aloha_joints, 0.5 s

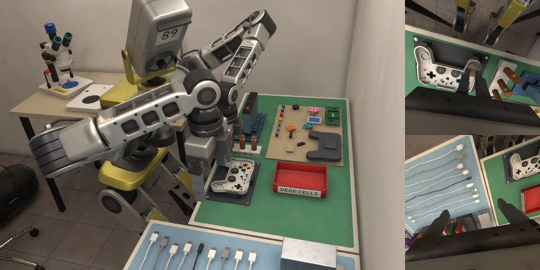R joints 158 60 -131 105 -56 103 -143, 354 -317 247, 0 0 -100, 0 100 0, 110. L joints 123 14 -108 125 -67 65 -71, 267 10 64, 0 0 -100, -14 99 0, 14. Torso joints 278. Base. Camera 607 -848 738, -37 75 -54, 92 39 -9
[2.152, 0.236, -1.893, 2.180, -1.166, 1.135, -1.246, 0.12, 2.760, 1.044, -2.284, 1.828, -0.977, 1.806, -2.492, 1.00, 0.278, 0.000, 0.000, 0.000]

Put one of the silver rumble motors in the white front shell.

[2.124, 0.219, -1.927, 2.186, -1.216, 1.104, -1.222, 0.10, 2.760, 1.044, -2.284, 1.828, -0.977, 1.806, -2.492, 1.00, 0.278, 0.000, 0.000, 0.000]
